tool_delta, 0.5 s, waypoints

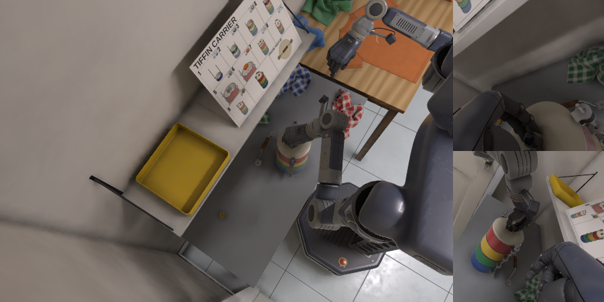R 268 1111 698, -10 99 -9, -75 -14 -65, 24, tips 15 20 124, 15 74 125, 6 44 74, -10 40 66, -22 39 60. L 102 1233 479, -1 100 -4, 99 1 -10, 14, tips 15 -31 124, 24 -62 125, 5 -58 125, -10 -43 56, -22 -42 51. Base. Camera 1484, -12 93 34, 99 13 0

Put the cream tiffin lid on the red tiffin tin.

R500500500500500500501t500501500i500499500m500500500r500500500l500500500 L500500500500500500525t500515500i500487500m500484500r500503503l501503503 B500500500
